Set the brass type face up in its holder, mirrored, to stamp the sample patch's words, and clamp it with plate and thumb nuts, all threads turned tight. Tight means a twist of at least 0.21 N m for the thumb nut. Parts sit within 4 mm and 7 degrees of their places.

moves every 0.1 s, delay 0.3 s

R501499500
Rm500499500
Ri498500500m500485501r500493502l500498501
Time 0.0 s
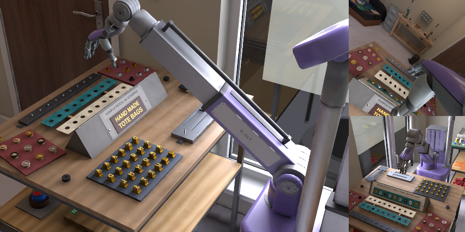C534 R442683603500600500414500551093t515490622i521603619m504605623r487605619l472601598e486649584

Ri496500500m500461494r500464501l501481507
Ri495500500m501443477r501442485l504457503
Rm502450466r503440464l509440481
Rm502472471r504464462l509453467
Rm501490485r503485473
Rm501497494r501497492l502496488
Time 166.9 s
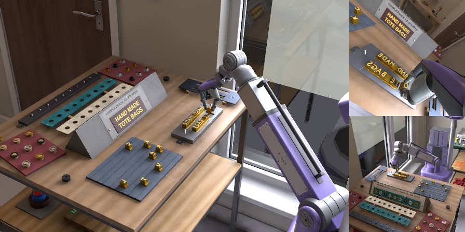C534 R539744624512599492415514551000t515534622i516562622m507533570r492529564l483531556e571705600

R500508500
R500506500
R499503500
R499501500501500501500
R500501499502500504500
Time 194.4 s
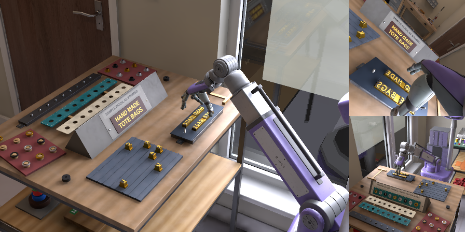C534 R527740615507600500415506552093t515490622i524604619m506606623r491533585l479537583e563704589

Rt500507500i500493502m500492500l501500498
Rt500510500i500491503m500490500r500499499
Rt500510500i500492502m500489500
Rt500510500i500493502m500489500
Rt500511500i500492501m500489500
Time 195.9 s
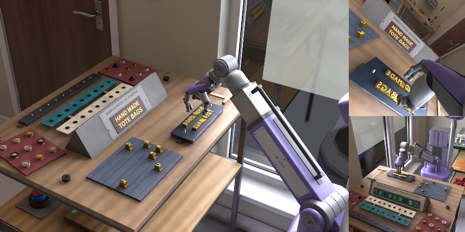C534 R527740615507600500415506552041t515519622i523576623m506575622r491531578l482532570e563703589

Rt500501500i500501500m500501500r500500499l500500501
Rt500497500m500503500
Rr500500501
hold
hold
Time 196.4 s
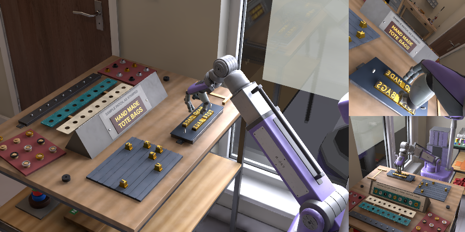C534 R527740615507600500415506552037t515522621i523574623m506574622r491531578l481532570e563703589

R501498500
R501495500e500496500
R500492500e500492500
R500488500e500489501
R501485500e500486500
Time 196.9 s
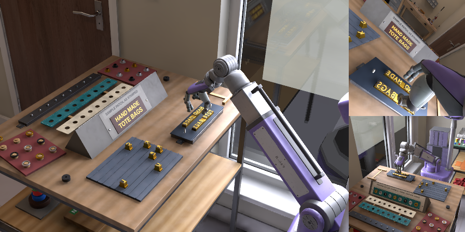C534 R527740615507600500415506552042t515519621i524576623m506575623r491531579l481532571e563703589

R501482500e500482501
R500477500e500478501
R500474500e500475501
R501473500e500474501
R501473500e500474501
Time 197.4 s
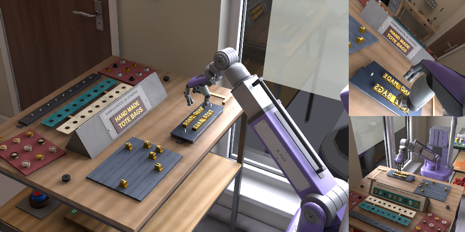C534 R527731615507600500415506552042t515519621i524576623m506575623r491531579l481532571e563694589

R501475500e500476501
R500478500e500478501
R500477500e500477501
R501476500e500477501
R501476500e501477501
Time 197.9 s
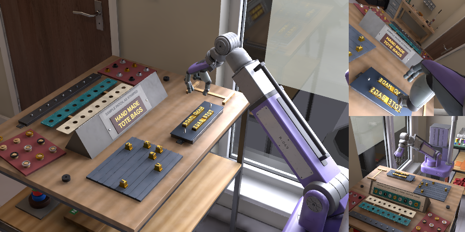C534 R527717615507600500415506552042t515519621i524576623m506575623r491531579l481532571e563681589

R501477500e500477501
R500476500e500477501
R501478500e500479501
R501478500e500478501
R501477500e500478501
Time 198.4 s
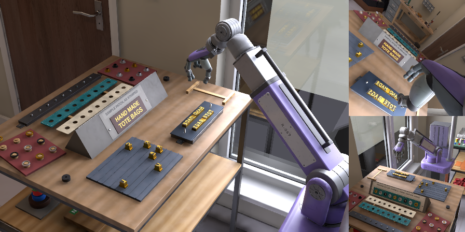C534 R526703615507600500415506552042t515519621i524576623m506575623r491531579l481532571e563668589

R500475501e499476501
R500476500e500477501
R501478500e500479500
R501481500e500481500
R501479500e500479501
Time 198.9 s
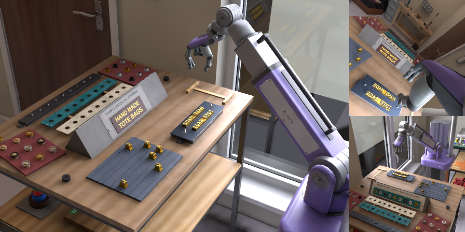C534 R526693615507600500415506552042t515519621i524576623m506575623r491531579l481532571e563656589

R501477500e500477500
R501477500e500478501
R500477500e500477501
R500476500e500477501
R501476500e500477501
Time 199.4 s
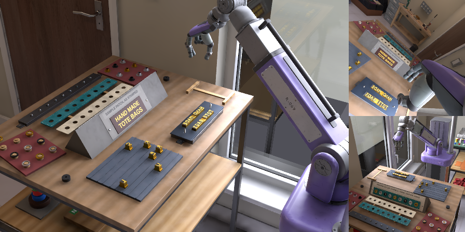C534 R527681615507600500415506552042t515519621i524576623m506575623r491531579l481532571e563644589

R501477500e500477501
R501477500e500477501
R501476500e500477501
R501476500e500477501
R501479500e500480501
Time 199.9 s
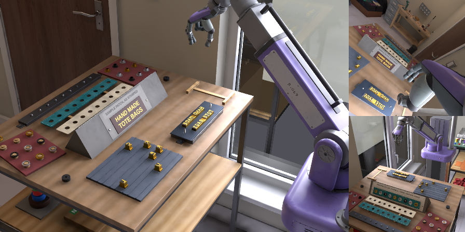C534 R527669615507600500415506552042t515519621i524576623m506575623r491531579l481532571e563632589

R500484500e500483500
R500487500e500488501
R501490500e500491501
hold
hold
